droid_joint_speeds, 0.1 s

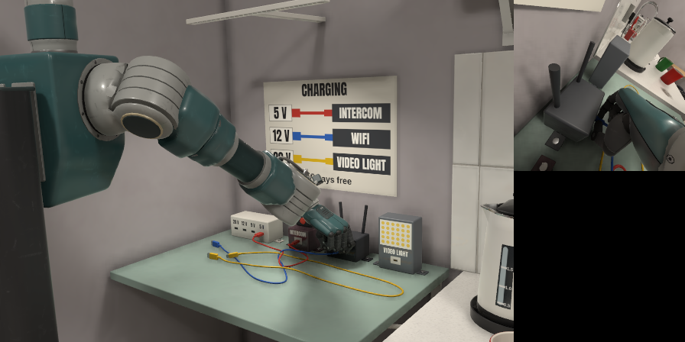R joints 50 25 -49 56 13 -103 128, 625 -324 19, 13 -8 -99, -31 -95 3, 0, tips 18 36 106, 19 54 108, 7 45 63, -10 43 56, -22 42 51. Torso joints 852. Base. Camera -596 -588 455, 92 36 -17, 35 -93 -5

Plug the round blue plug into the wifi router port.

[0.00, 0.00, 0.00, 0.00, 0.00, 0.00, 0.00, 1.00, 0.000, 0.000, 0.000, 0.000, 0.000, 0.000, 0.000, 0.000, 0.000, 0.000, 0.000, 0.000, 0.000, 0.000, 0.000, 0.000, 0.000, 0.000, 0.00]
